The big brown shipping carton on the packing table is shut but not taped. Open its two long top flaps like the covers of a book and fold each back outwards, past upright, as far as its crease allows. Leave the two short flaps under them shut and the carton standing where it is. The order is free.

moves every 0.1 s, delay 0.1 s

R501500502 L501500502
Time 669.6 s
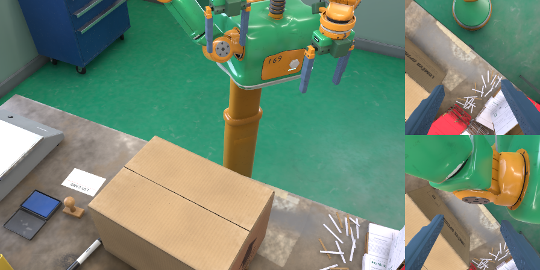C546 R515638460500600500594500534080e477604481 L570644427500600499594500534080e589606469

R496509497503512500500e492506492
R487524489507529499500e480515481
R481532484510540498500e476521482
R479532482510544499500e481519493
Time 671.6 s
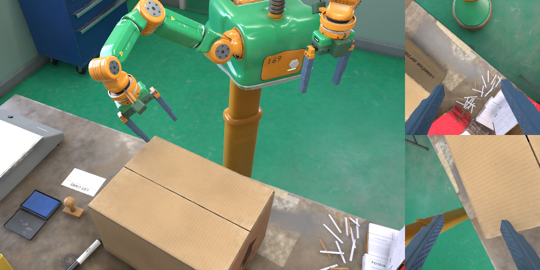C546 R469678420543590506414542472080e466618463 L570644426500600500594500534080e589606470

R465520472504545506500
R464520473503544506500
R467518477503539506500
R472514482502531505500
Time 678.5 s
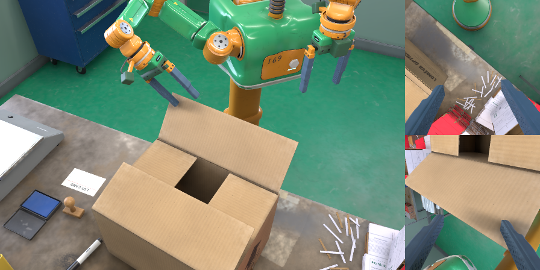C546 R490665440566574484437565542080e467623498 L570644427500600500594500534080e589607469

R509518510505497500500e494515501
R505510506e496509500
hold
hold
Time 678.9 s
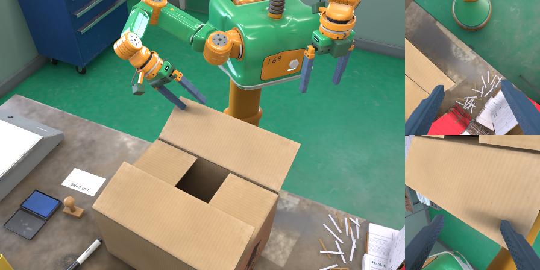C546 R494673444566574491435563544080e465630499 L570644427500600500594500534080e589606469

hold
R490500485497502501500e493508491
R480500470495504502500e487513481
R473506464493505502500
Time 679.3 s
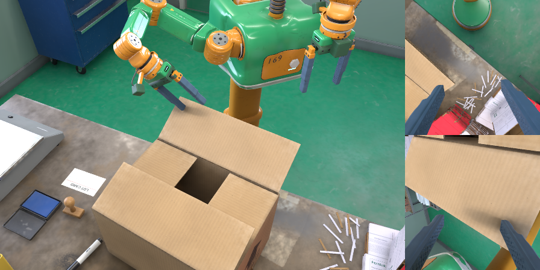C546 R492672442566575490435563544080e463631497 L570644427500600499594500534080e589606469

R470511464493506503500
R471514466494506503500
R471516467494505503500
R473517466493506504500
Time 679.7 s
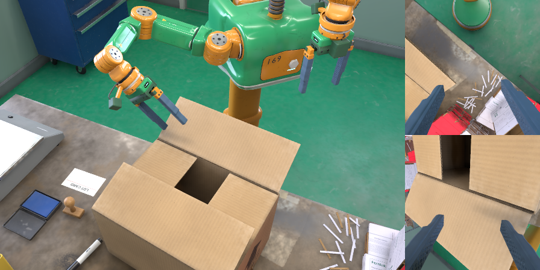C546 R478677424563574478438566543080e458636484 L570644426500600500594500534080e589606469

R474516464493507504500
R475514463494507504500
R476512464494507504500
R480508469495506503500
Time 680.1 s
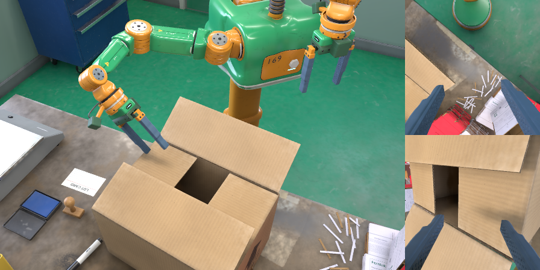C546 R467684408558574467439567542080e456640472 L570644426500600499594500534080e589606469

R483503475496505503500
R487500481
R491497485498502502500
R493486489496503502500
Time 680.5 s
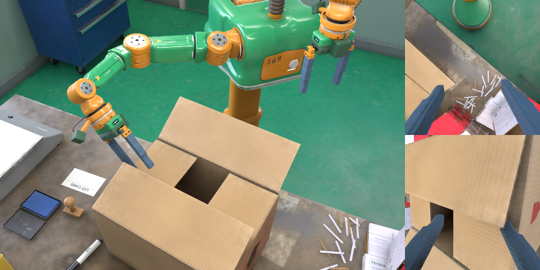C546 R460685398555574461440567543080e457643462 L570644426500600500594500534080e589606470

R494473490493505503500
R491463486490507504500
R489458480488508506500
R487459473487510507500
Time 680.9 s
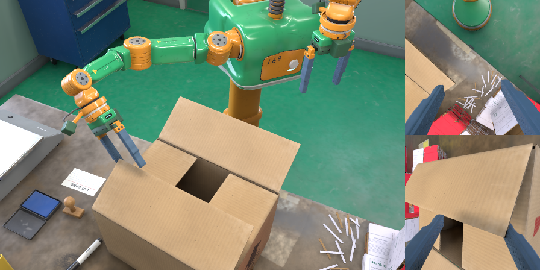C546 R457675393549572451440569541080e458642462 L570644426500600500594500534080e589606470

R484463467487510508500
R482474462489511509500
R482485458490511509500
R481493456490511510500
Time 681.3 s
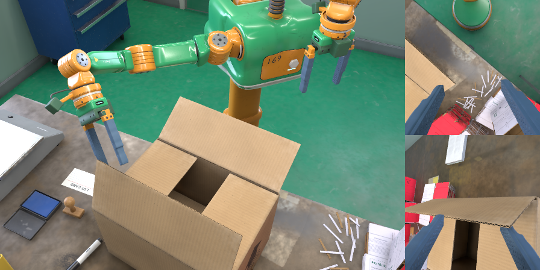C546 R450660379532568434437567538080e460643453 L570644427500600499594500534080e589606469

R481500457490512511500
R480510461490513512500
R481518464490512512500
R484522470490512512500
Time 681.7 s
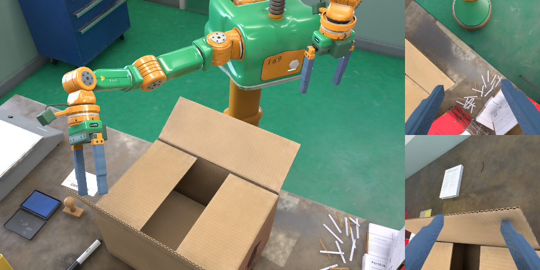C546 R441661360511561421434563540080e466645443 L570644426500600500594500534080e589606470

R488525476491512512500
R493523483493509510500
R497519490494507508500
R500512497496504505500
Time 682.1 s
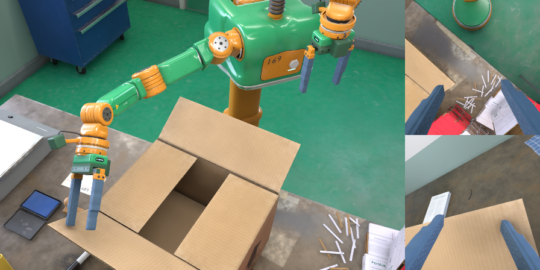C546 R435671348489551415431557544080e465652444 L570644426500600500594500534080e589606470

hold
hold
R500505500
hold
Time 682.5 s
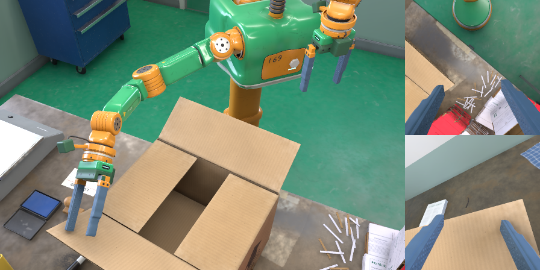C546 R435673347483546413429555544079e465653445 L570644427500600499594500534080e589606469

R501505501
hold
hold
R501491505
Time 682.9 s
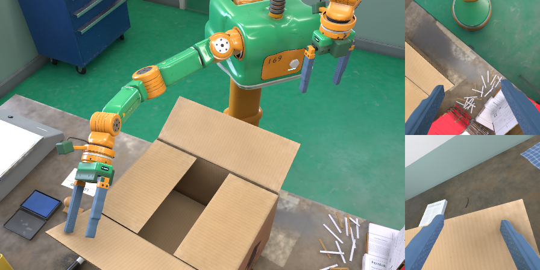C546 R435673347483547413429555544079e465653445 L570644427500600500594500534080e589606469

R500476508
R495464513
R492458517
R489461518
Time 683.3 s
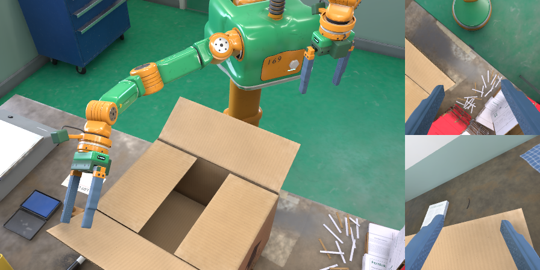C546 R434664349483548414430556544080e464650447 L570644426500600500594500534080e589606469

R488470517
R493485510
R498496503
hold
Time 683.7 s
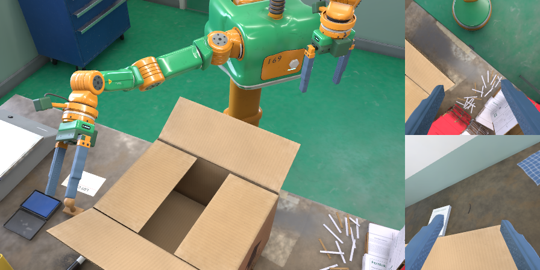C546 R429651356484548413430556544080e465646445 L570644427500600500594500534080e589606470

hold
hold
hold
hold
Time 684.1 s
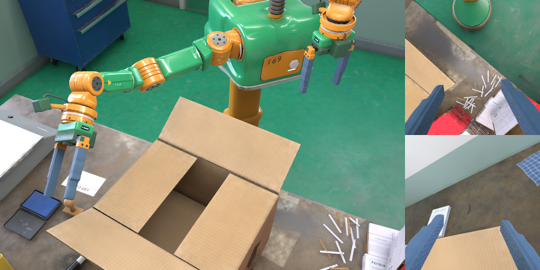C546 R429652355484548414430556544080e465646444 L570644426500600500594500534080e589606470

hold
hold
hold
hold
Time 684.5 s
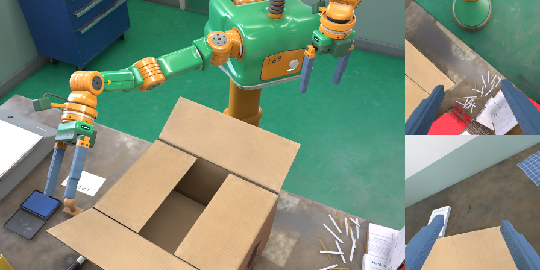C546 R429651355483547414430556544080e465646444 L570644426500600500594500534080e589606470

hold
hold
hold
hold
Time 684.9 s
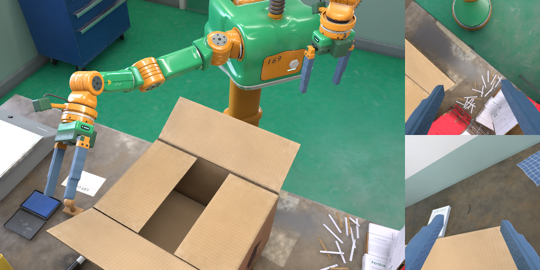C546 R429651355483548414430556544080e465646444 L570644426500600500594500534080e589606470

hold
hold
hold
hold
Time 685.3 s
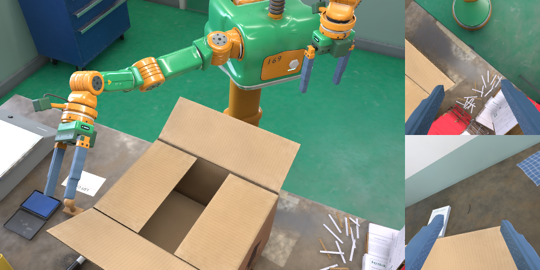C546 R429651355483548414430556544080e465646444 L570644426500600500594500534080e589606470

done
